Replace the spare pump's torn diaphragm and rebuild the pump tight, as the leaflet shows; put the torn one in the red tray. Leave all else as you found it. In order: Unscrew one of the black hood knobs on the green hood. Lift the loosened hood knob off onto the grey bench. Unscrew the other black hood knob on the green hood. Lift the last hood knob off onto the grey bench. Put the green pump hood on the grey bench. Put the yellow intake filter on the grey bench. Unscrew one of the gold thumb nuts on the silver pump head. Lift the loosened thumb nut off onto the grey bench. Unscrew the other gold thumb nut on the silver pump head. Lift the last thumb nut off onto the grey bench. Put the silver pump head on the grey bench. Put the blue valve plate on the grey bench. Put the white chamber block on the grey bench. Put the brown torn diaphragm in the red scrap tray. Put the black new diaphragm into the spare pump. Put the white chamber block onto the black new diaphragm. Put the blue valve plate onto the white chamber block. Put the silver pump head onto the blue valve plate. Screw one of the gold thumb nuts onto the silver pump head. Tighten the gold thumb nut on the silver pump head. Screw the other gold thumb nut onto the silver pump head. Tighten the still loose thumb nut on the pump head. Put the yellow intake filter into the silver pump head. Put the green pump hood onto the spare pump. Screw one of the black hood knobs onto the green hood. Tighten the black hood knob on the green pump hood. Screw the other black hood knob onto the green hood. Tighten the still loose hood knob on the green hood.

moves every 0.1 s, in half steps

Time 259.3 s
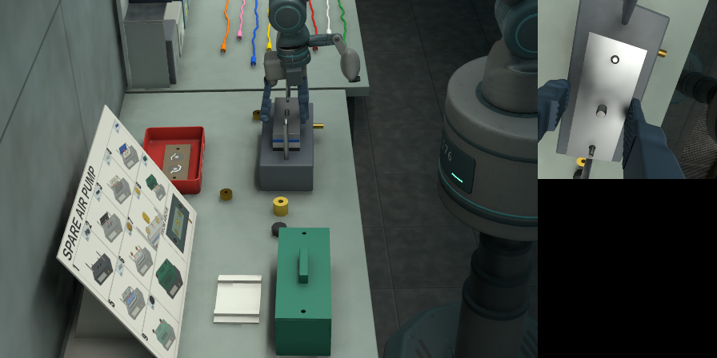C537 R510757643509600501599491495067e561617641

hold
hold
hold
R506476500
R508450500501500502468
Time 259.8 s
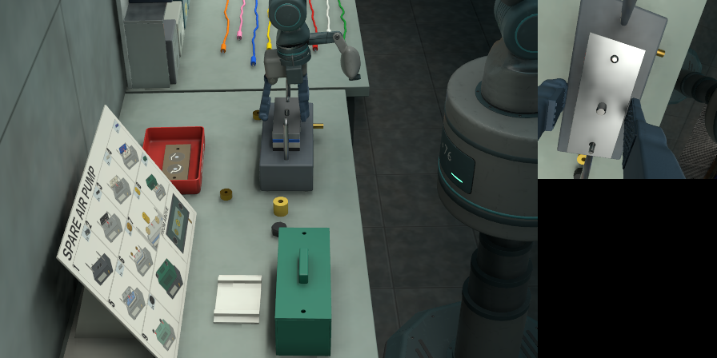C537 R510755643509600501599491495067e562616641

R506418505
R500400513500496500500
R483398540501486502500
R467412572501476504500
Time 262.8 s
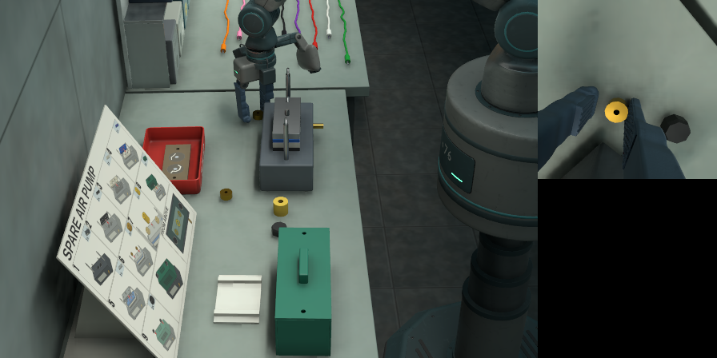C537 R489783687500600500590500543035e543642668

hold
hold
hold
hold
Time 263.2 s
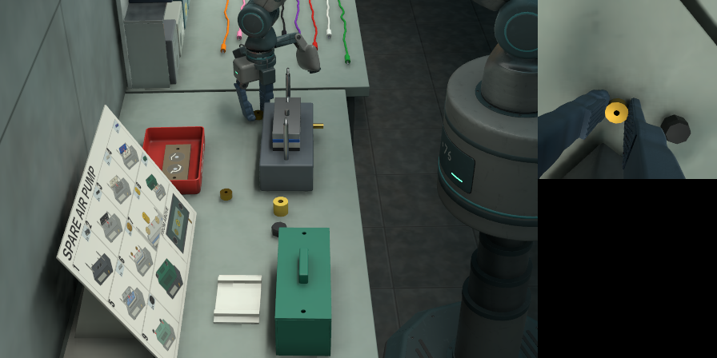C537 R489783687500600500590500543023e543642668

hold
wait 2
R502476499
R502452499
R502420499
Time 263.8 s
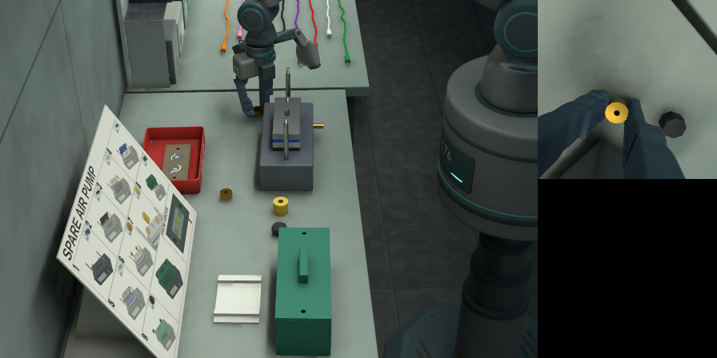C537 R489779687500600500590500543023e545639667

R503402497
R503390495
R505390490500494500500
R517390472500480500500
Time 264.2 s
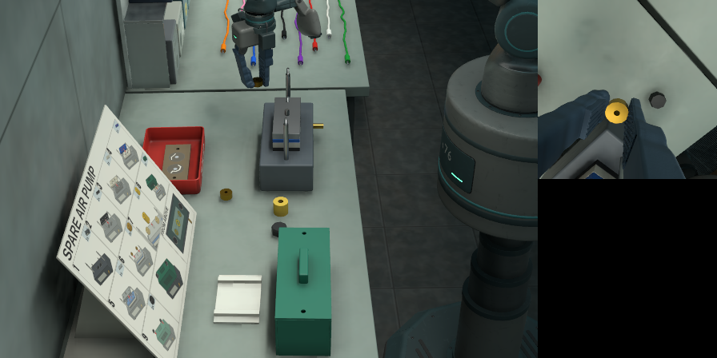C537 R489758687500600500590500545023e554627663

R531392449500466500500
R546394422500448500500
R554402407499436498500
R554436405499434498500
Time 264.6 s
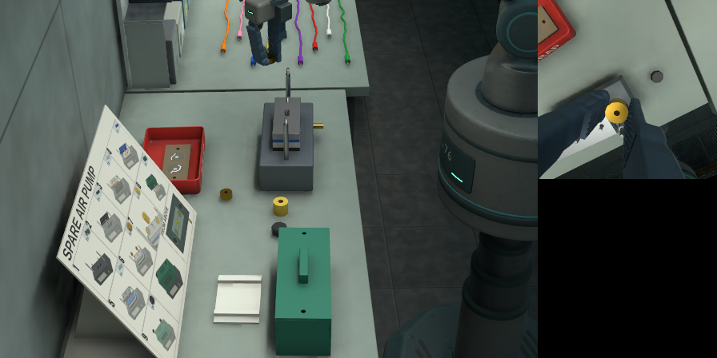C537 R497737673499600501569500572023e570612653

R546478416499442498500
R533528440499458498500
R520560467499476498500
R511570486
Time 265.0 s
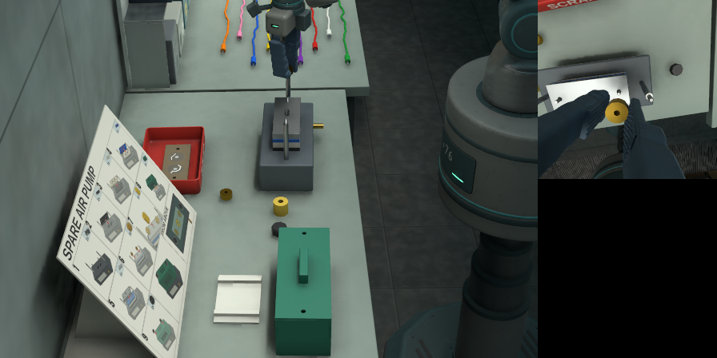C537 R504740660500600501544499590023e573610647

R505558496498498501500
R504538499
R504522499
R501508498
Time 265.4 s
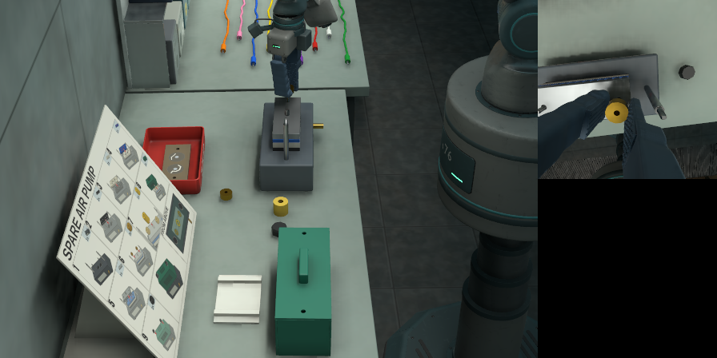C537 R504749660500600500543500590023e567613649

hold
hold
hold
R502500499
R502502499
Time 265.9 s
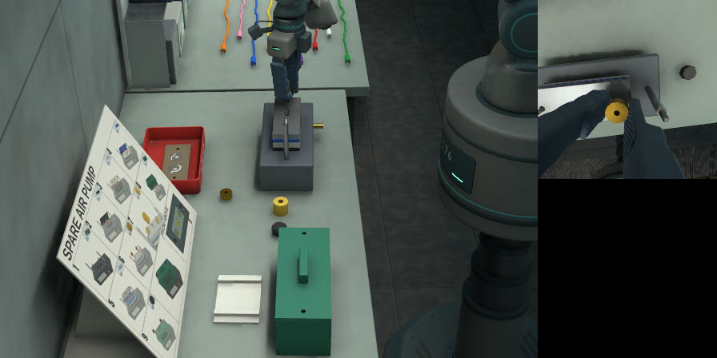C537 R504750660500600500543500590023e567614649

R502506499
R502508499
R504506499
hold
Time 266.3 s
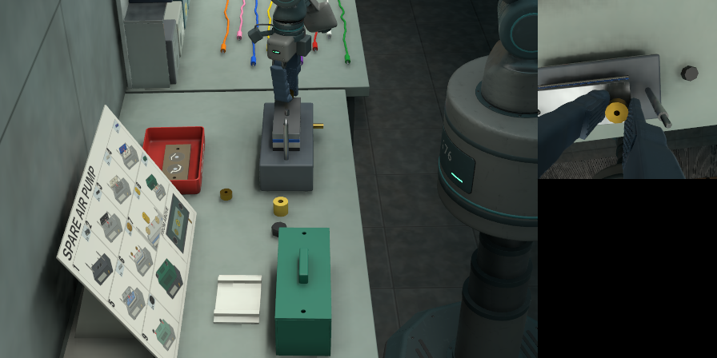C537 R504752660500600500543500590023e565615649

hold
R503500497
R503504497
R504504499
R504504499500506500500
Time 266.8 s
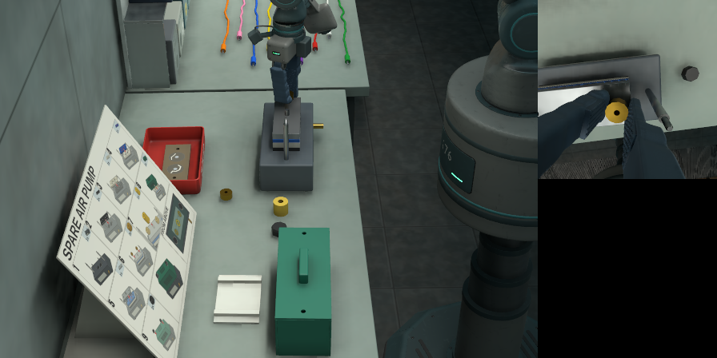C537 R504753660500600500543500590023e565615649

R507502496501546502500
R510502493501588502500
R511502488500614500500
R511502486500622500500
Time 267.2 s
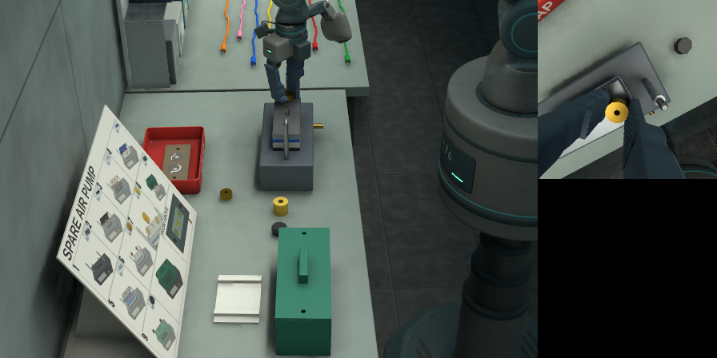C537 R505753659500600501582500557023e565615648

R508502485498624501500
R504502484498624501500
R502502485499624502500
R498502486499624502500
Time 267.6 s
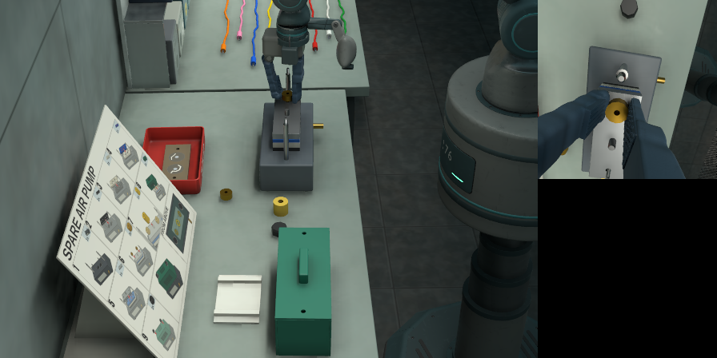C537 R506753656500600501596500471023e566614647

R496502487499624502500
R492502488499624502500
R491502490501624502500
R490502493501624502500
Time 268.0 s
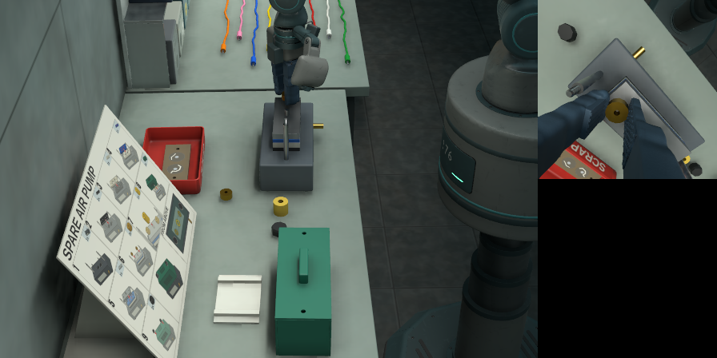C537 R504753654501600501538500408023e565615646

R488502495501624502500
R487502500501624502500
R488502501501624502500
R489502505502624501500
